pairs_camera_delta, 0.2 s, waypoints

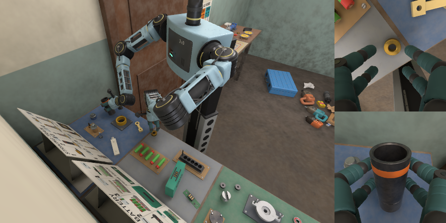R -392 -48 1103, -76 9 65, 48 -60 64, 37, tips 19 -26 130, 19 27 131, -19 28 131, -19 -28 131. L -81 86 975, -2 72 69, -25 -68 69, 39, tips 19 28 131, 19 -27 131, -19 -27 131, -19 28 131. Base. Camera 1675, 2 -72 -69

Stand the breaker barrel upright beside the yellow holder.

R: position x=+9 y=+3 z=-4 rotation rx=+3.7 ry=-4.8 rz=+4.4 grip=-15 thumb thumb_x=+0 thumb_y=+24 thumb_z=-9 index index_x=+0 index_y=-39 index_z=-19 middle middle_x=+0 middle_y=-41 middle_z=-20 ring ring_x=+0 ring_y=+40 ring_z=-20 | L: position x=+0 y=+0 z=+0 grip=+1 index index_x=+0 index_y=+0 index_z=+0 middle middle_x=+0 middle_y=+0 middle_z=+0 ring ring_x=+0 ring_y=+0 ring_z=+0 | base forward=+0 left=+0 turn_left=+0.0
